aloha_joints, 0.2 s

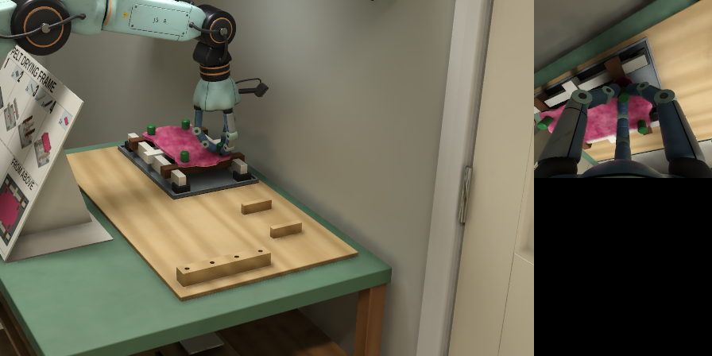R joints -2 70 29 0 71 148, 731 26 76, 9 1 -100, -83 -56 -8, 12, tips 0 -13 146, 13 7 146, -12 7 146. Torso joints 319. Base. Camera -61 -1477 732, 47 79 -39, 86 -51 3
[-0.034, 1.226, 0.512, 0.002, 1.240, 2.584, 0.09, 0.000, -0.013, 0.146, 0.013, 0.007, 0.146, -0.012, 0.007, 0.146, 0.319, 0.000, 0.000, 0.000]

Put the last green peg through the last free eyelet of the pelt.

[-0.034, 1.234, 0.509, 0.002, 1.234, 2.584, 0.00, 0.000, -0.004, 0.142, 0.003, 0.001, 0.140, -0.003, 0.001, 0.141, 0.319, 0.000, 0.000, 0.000]
